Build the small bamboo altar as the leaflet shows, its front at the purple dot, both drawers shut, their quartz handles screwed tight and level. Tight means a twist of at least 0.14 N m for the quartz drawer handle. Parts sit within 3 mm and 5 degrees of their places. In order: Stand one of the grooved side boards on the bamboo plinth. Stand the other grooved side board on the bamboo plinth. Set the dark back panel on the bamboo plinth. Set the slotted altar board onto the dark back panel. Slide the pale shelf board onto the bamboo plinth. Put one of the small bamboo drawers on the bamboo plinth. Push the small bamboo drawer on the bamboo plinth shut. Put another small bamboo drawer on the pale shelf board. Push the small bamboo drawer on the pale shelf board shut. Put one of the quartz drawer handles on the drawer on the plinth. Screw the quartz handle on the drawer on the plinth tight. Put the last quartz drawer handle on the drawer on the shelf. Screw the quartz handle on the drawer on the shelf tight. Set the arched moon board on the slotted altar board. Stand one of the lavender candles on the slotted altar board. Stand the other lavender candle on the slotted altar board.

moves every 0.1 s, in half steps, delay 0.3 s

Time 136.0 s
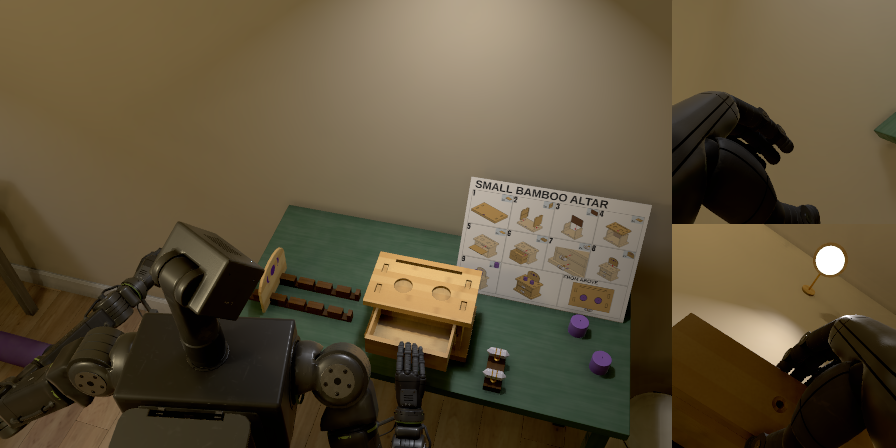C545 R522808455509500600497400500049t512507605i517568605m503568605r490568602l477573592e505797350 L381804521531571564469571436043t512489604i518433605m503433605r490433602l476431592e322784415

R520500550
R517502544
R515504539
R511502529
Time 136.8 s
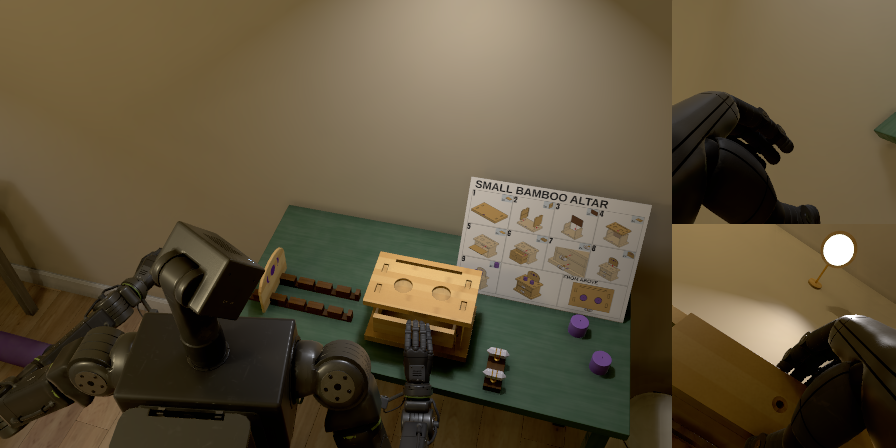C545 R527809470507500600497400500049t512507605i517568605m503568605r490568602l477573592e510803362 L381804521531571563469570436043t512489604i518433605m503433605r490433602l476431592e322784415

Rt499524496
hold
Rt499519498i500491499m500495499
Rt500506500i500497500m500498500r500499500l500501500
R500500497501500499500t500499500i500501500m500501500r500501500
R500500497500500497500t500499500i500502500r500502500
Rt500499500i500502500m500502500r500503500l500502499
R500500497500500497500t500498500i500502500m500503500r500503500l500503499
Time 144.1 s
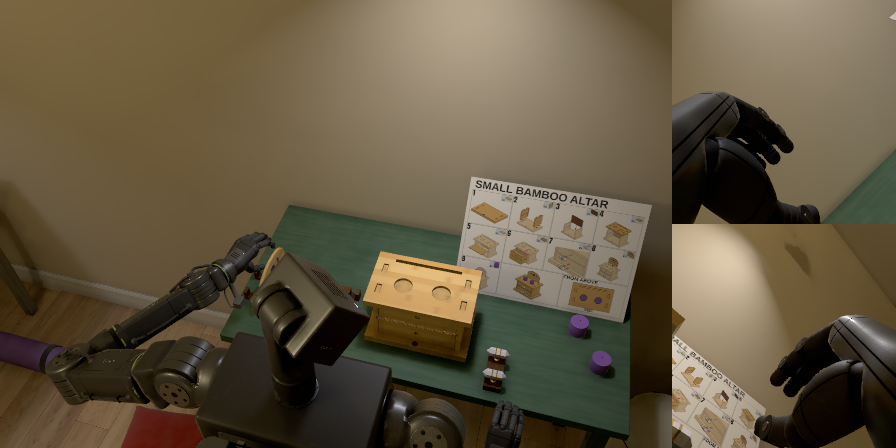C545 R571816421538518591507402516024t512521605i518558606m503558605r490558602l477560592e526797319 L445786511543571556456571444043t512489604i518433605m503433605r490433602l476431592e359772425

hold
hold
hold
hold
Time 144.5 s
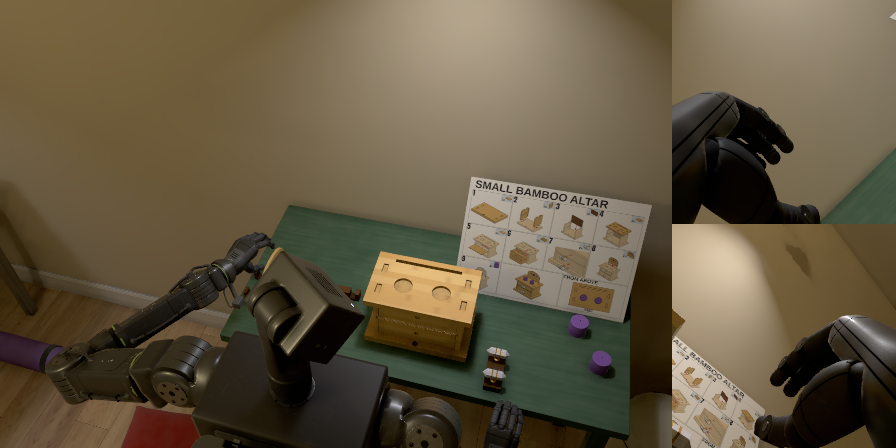C545 R570816422538518591507402516024t512521605i518558606m503558605r490558602l477560592e526797319 L443787512543571556457571444043t512489604i518433605m503433605r490433602l476431592e358772425

hold
hold
R502496511494494501500
R505490525488488504500t500498500i500502500m500502500r500502500l500502500
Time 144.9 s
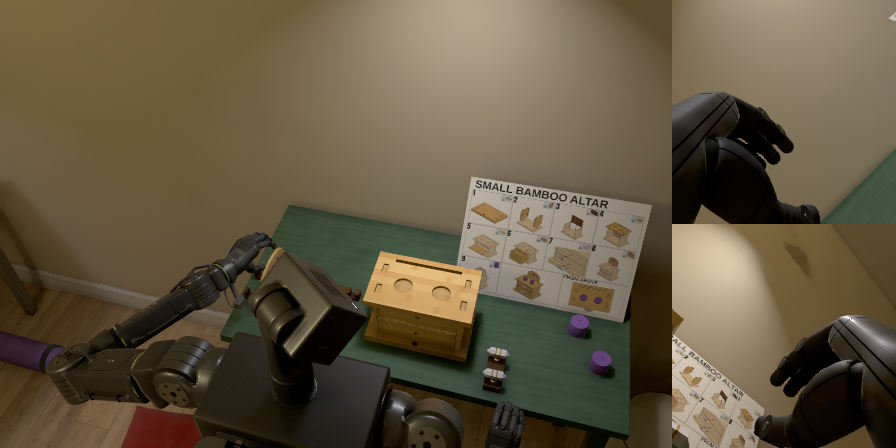C545 R570816422538518591507402516024t512521605i518558606m503558605r490558602l477560592e526797319 L443786512543571556457571444043t512489604i518433605m503433605r490433602l476431592e358772425

R509484547478480507500t500497500i500503500m500503500r500503500l500503500
R515480563469474513500
R520478574459470518500r500501500
R524480577449468521500
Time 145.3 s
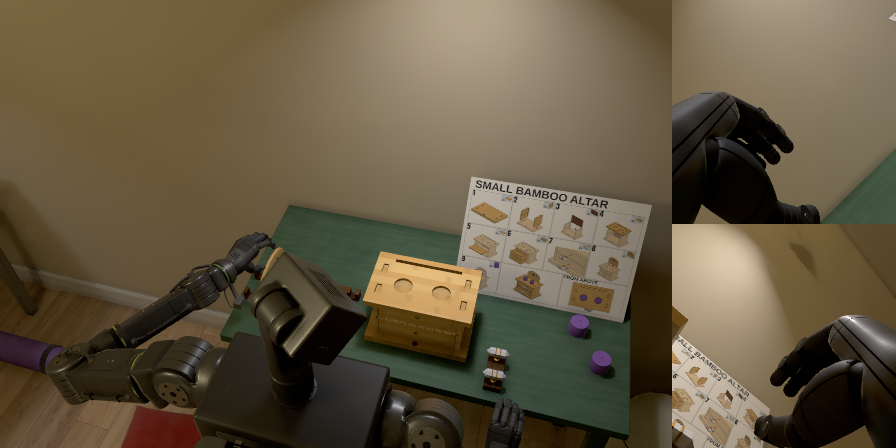C545 R570815424533522592507403521026t512520605i518559606m503559605r490559602l477561592e530796319 L443786512543571556457571444043t512489604i518433605m503433605r490433602l476431592e358772425

R526484571443470524500
R527490563438474523500
R525496551434480522500
R522502546432486518500
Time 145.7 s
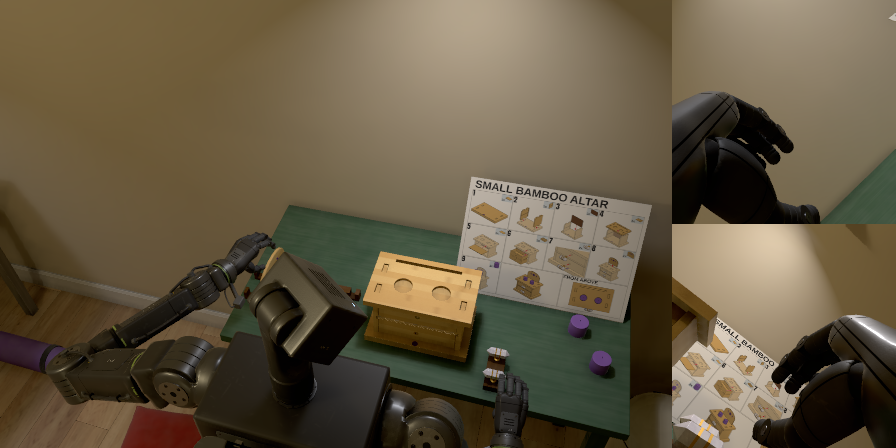C545 R573813438513548587511412547030t512518605i518561606m503561605r490561602l477562592e552791321 L443786512543571556457571444043t512489604i518433605m503433605r490433602l476431592e358772425

R513506538431492516500
R505510532430498510500
R495512525431506506500
R486512520432510500500
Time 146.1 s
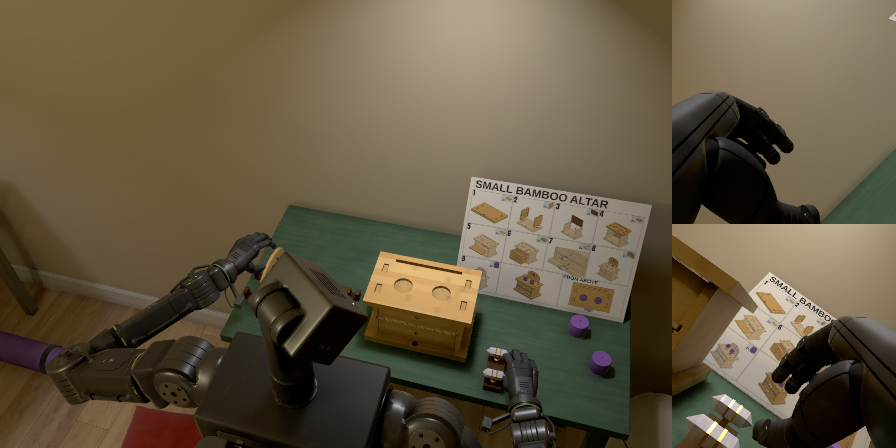C545 R577814447494582557514444582030t512518605i518561606m503561605r490561602l477563592e577779330 L444786512543571556457571444043t512489604i518433605m503433605r490433602l476431592e358772425

R481512514439514494500
R480510508446516490500
R481506504461514490500
R483502503474510492500
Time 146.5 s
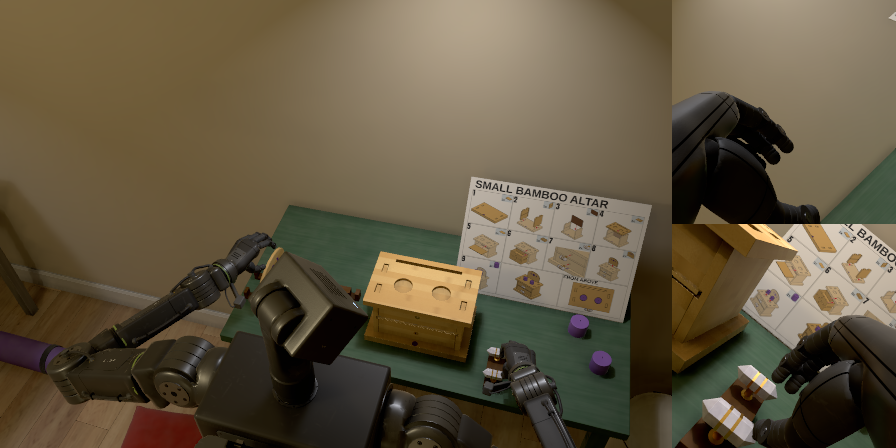C545 R575817451494598520519482596030t512518605i518561606m503561605r490561602l477563592e588774346 L444786512543571556457570444043t512489604i518433605m503433605r490433602l476431592e358772425

R490500500486504495500
R496500499494502498500
hold
hold
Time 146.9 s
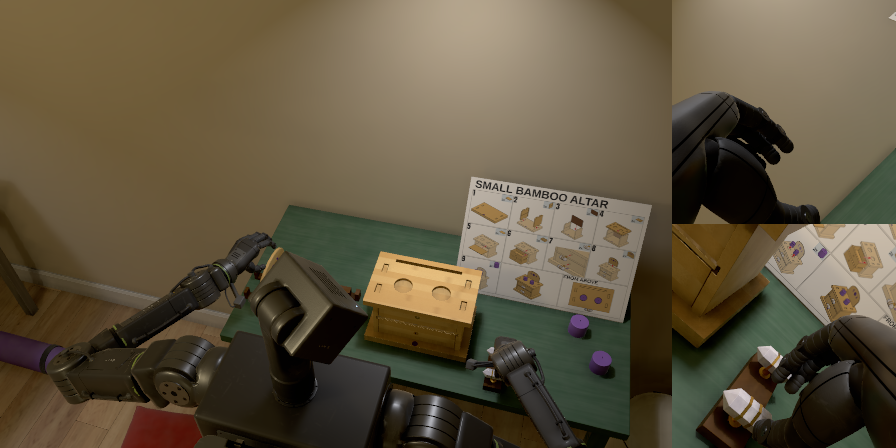C545 R573818451499600502525499597030t512518605i518561606m503561605r490561602l477563592e589778355 L444786512543571556457570444043t512489604i518433605m503433605r490433602l476431592e358772425

hold
R498504499
R498512499500502500500
R499522497
R499530497500504500500
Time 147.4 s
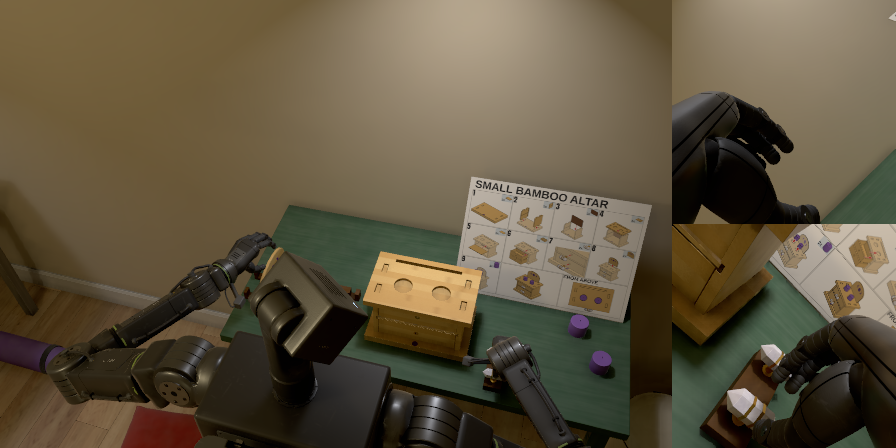C545 R573818451500600500526500597030t512518605i518561606m503561605r490561602l477563592e589778356 L444786512543571556457570444043t512489604i518433605m503433605r490433602l476431592e358772425

R498530496
R498526499t501505500i500496500m500497500r500497500l500498500
R498516499t501507500i500494500m500495500r500495500l500496500
R501508498i500494500m500495500r500495500l500496500
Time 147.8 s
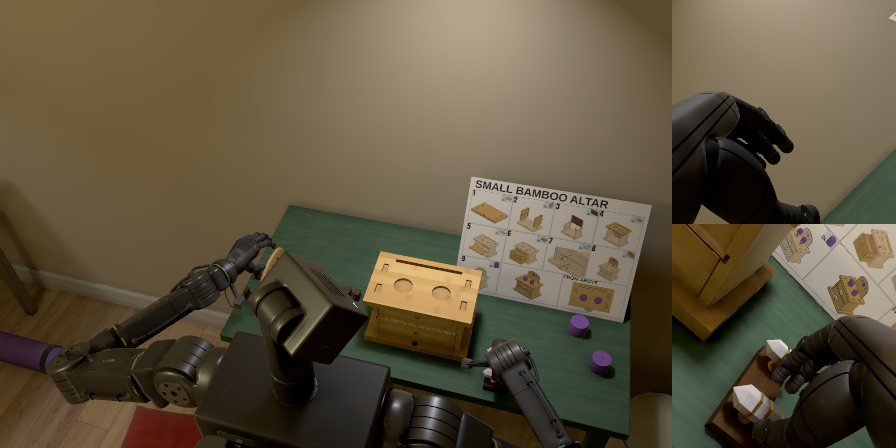C545 R573823451500600500527500596030t512518605i518561606m503561605r490561602l477563592e587781356 L444786512543571556457570444043t512489604i518433605m503433605r490433602l476431592e358772425

R499504497t500505500i500493500m500495500r500495500l500495500
Rt500505500i500493500m500495500r500495500l500495500
R498502499t500501499i500497499m500495500r500495500l500495500
Ri500499499m500497500r500495500l500494500
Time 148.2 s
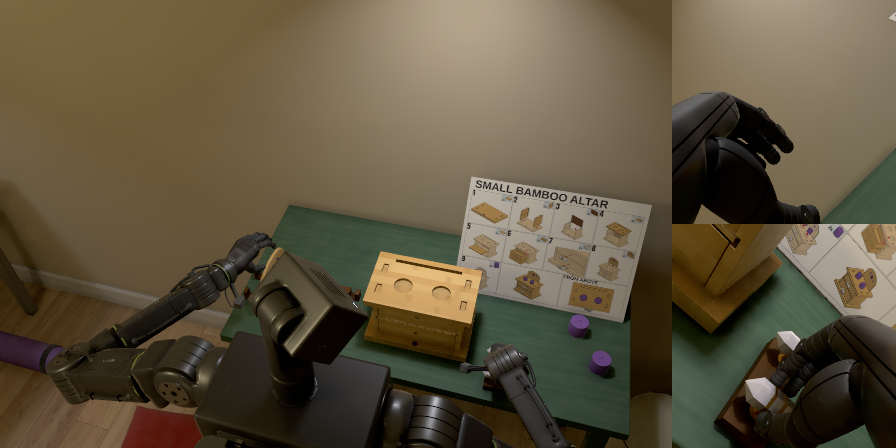C545 R573826451500600500528500596018t513524605i518555606m503556605r490556602l477559592e586782355 L444786512543571556457570444043t512489604i518433605m503433605r490433602l476431592e358772425

Rt501513496i500492497m500498499r500494500l500493500
Rt502525491i499486496m500496498
Rt503532486i499482493m500494496
R501498498r501495498
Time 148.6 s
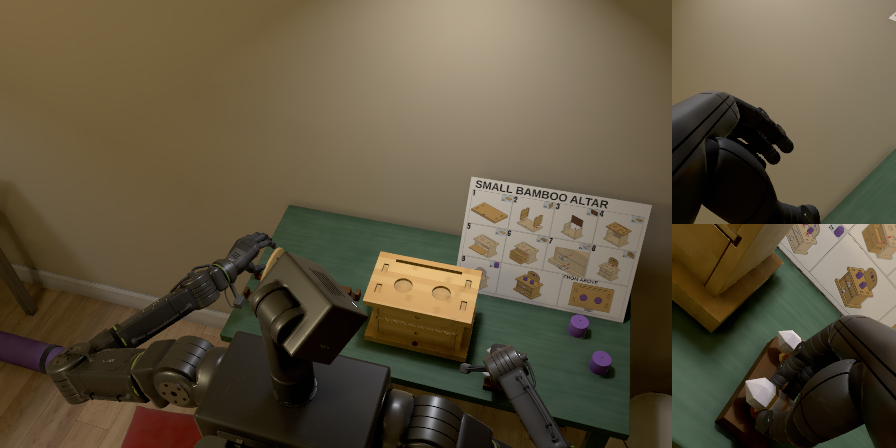C545 R572826451500600500528500596016t513524605i518553605m503552606r490550602l477552592e586782356 L444786512543571556457570444043t512489604i518433605m503433605r490433602l476431592e358772425

R501486498t503529487i499481493m501493497r501494497
R501474498501498498500
R499466497499488497500
R501464496497476493500t501528487i501480492r500497499
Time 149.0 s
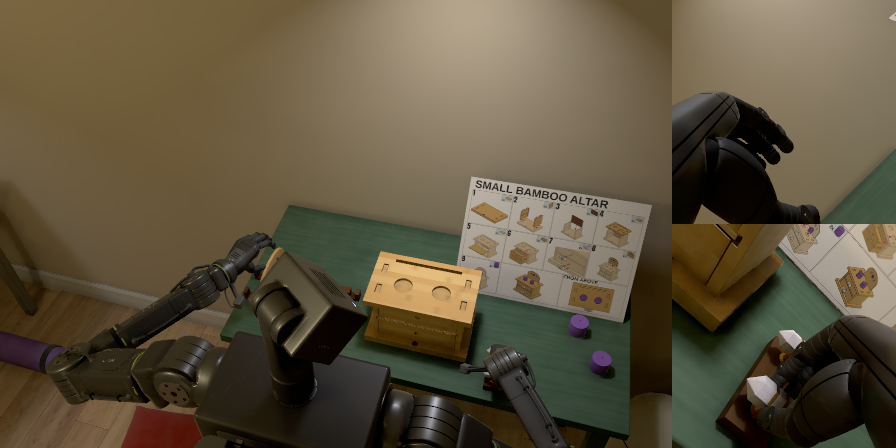C545 R572826451499600500528500596012t513527604i517552606m503552605r490548603l477548592e587782356 L444786512543571556457570444043t512489604i518433605m503433605r490433602l476431592e358772425

R502474494497460491500
R500484493497446486500
R500492490500438486500
R500494490505434486500
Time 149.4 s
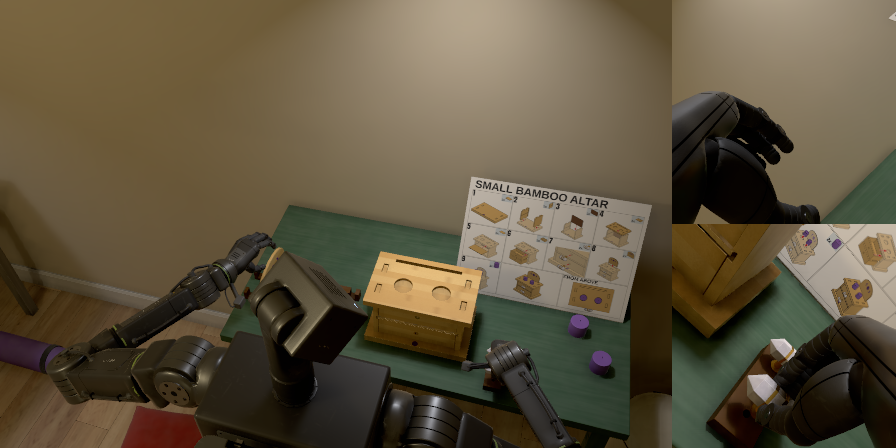C545 R573820450503600499515501599012t515528604i518553606m504552605r489547602l477548592e590776356 L444786512543571556457571444043t512489604i518433605m503433605r490433602l476431592e358772425

R497496491510432485500
R495496489516432484500
R491498489521432483500
R487498491525436481500
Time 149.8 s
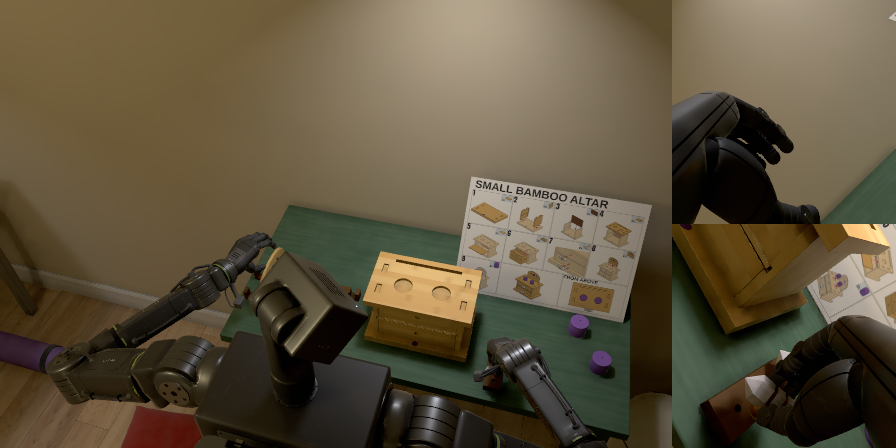C545 R573819449511599502481500598012t514528605i519552606m504552605r489547602l477548592e595766354 L444786512543571556457571444043t512489604i518433605m503433605r490433602l476431592e358772425

R481500492530438477500
R476502493533442474500t500528487r501496498
R469502496533446469500
R463502497532450464500
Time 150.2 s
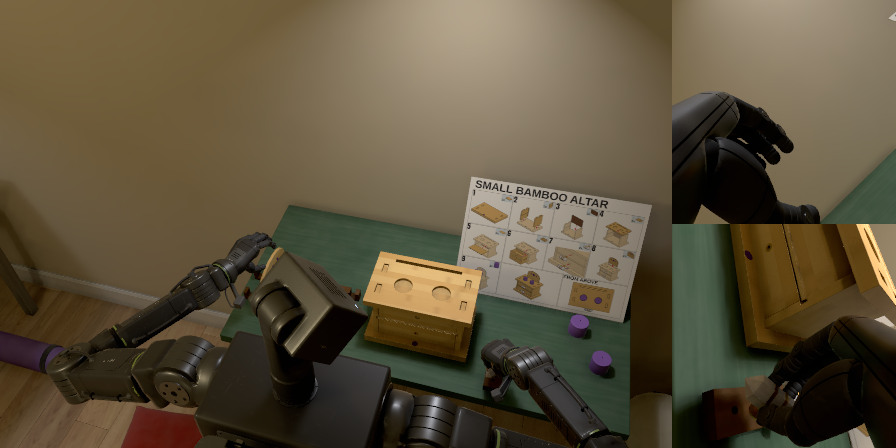C545 R571819449518596521443493582012t514528604i519552606m504552605r489547602l477548592e597756353 L444786512543571556457571444043t512489604i518433605m503433605r490433602l476431592e358772425

R457506499529454457500
R453506502530456453500
R451506505528460449500
R448506505526462445500
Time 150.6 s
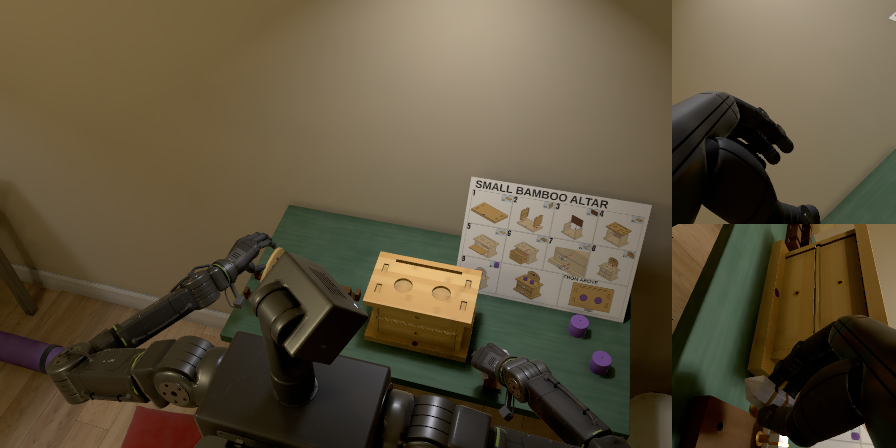C545 R566819449525585547418493557012t513527604i519552606m504553605r490548602l477548592e597755352 L444786512543571556457570444043t512489604i518433605m503433605r490433602l476431592e358772425

R447506507521466441500
R447506510517468439500
R446508511514470437500
R446508511513472436500
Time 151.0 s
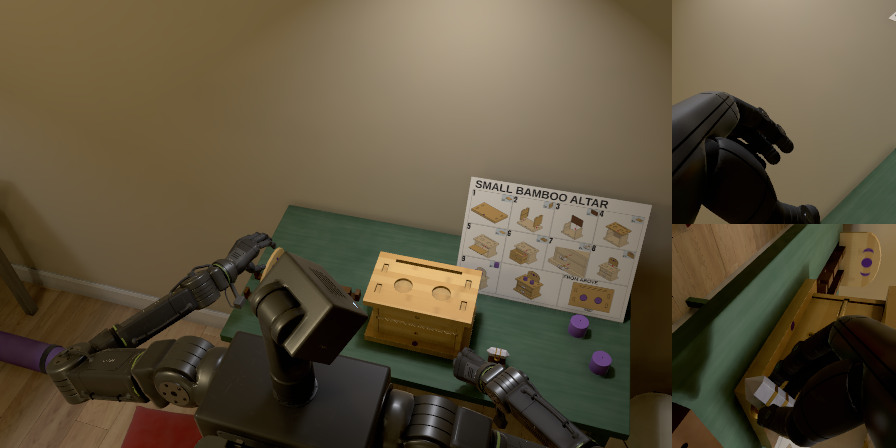C545 R556820451536563569407518532012t513527604i519552606m504553605r490548602l477548592e594766351 L444786512543571556457570444043t512489604i518433605m503433605r490433602l476431592e358772425

R445506513511472435500
R448506513508474432500
R448506513505474433500e452574538
R448508513502476433500
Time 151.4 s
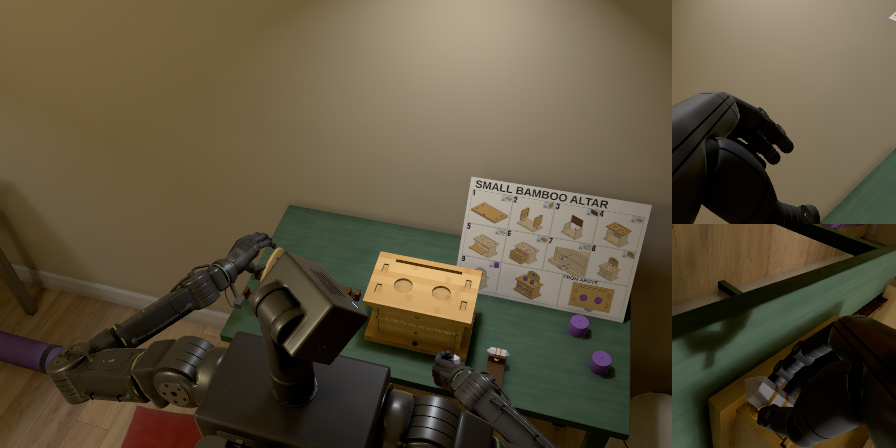C545 R549821454543543579414547520012t513528604i519552606m504553605r490548602l477548592e588780355 L444786512543571556457570444043t512489604i518433605m503433605r490433602l476431592e358772425

R449506514499476434500
R450506512498476433500
R450506512495476433500
R452506513493478432500
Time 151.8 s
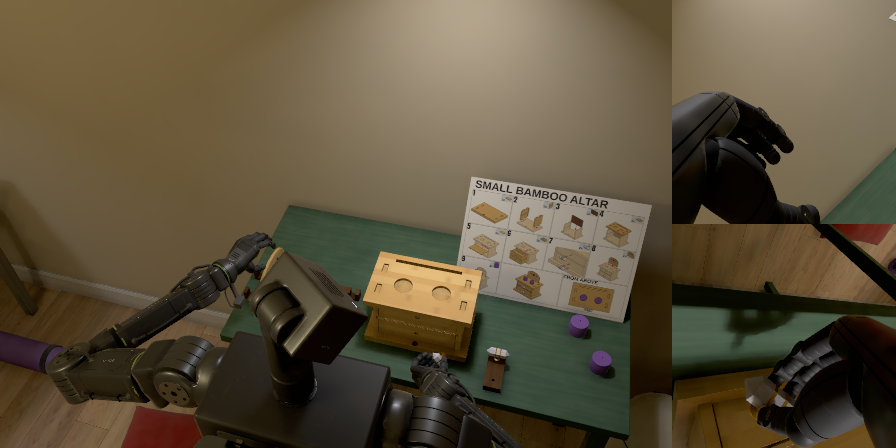C545 R539822456543523587439578510012t513528604i519552606m504553605r490548602l477548592e579792362 L444786512543571556457570444043t512489604i518433605m503433605r490433602l476431592e358772425

R455506515493480437500e443546548
R460506519492482441500e426552522
R474510524493488457500e427546503
R490514529496492473500e441534498
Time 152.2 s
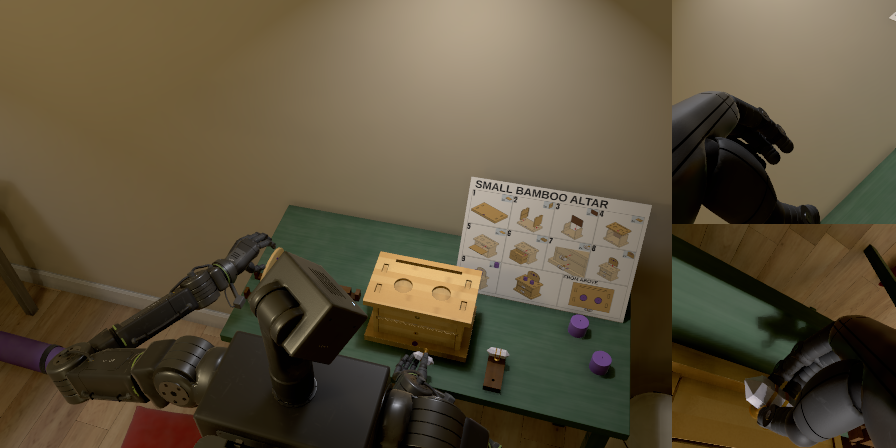C545 R529822460535507593480598500012t513528604i519552606m504553605r490548602l477548592e571801371 L443786512543571556457570444043t512489604i518433605m503433605r490433602l476431592e358772425

R502516528e461522500
R507514525e476514500
R507508515500500500500e487506501
Re494502501
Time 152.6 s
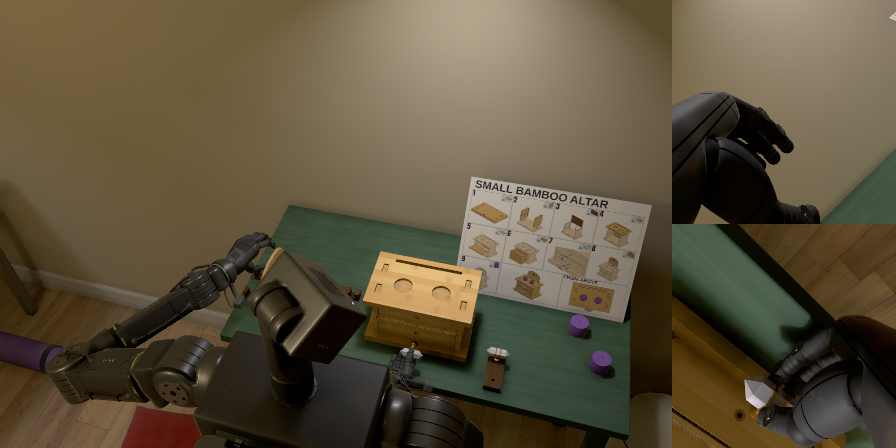C545 R526824465531503595501600497012t513528604i519552606m504553605r490548602l477548592e560807372 L443787512543571556457571444043t512489604i518433605m503433605r490433602l476431592e358772425

R503500499
R501500498
hold
hold
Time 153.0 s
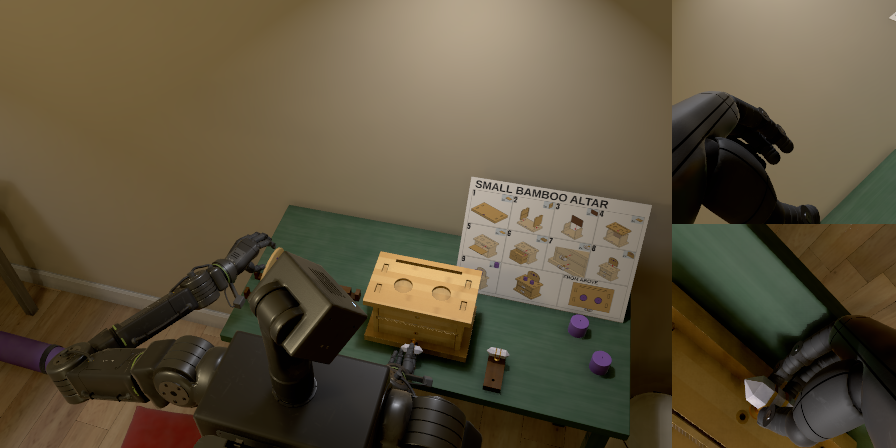C545 R527826467530503595501600496012t513528604i519552606m504553605r490548602l477548592e558808372 L443787512543571556457571444043t512489604i518433605m503433605r490433602l476431592e358772425

R502498501e491504499
R501498506502502501500e485506497
R502500508t502528487i497480491r501495498e481508496
R503500509501502503500e482508498
R503500509e487506501
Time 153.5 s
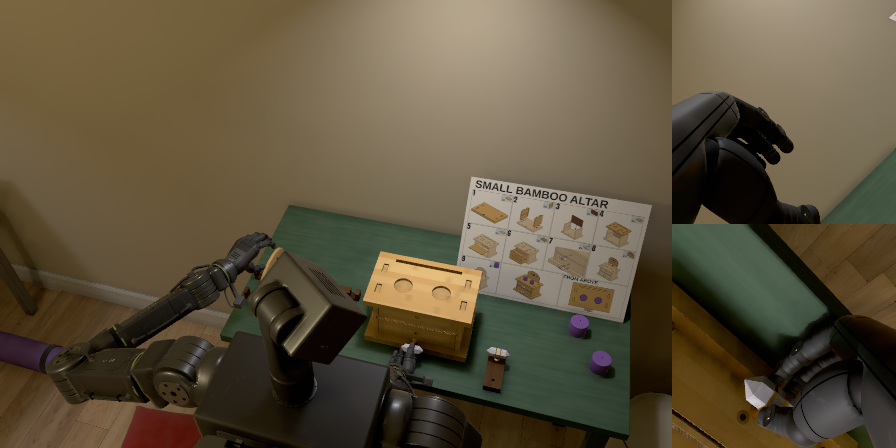C545 R527825468531503595501600497012t513528604i519552606m504553605r490548602l477548592e557809372 L443786512543571556457571444043t512489604i518433605m503433605r490433602l476431592e358772425

R505498511i504481493
R506498509
R506498509
R504500508t499528487i500480491r500498499
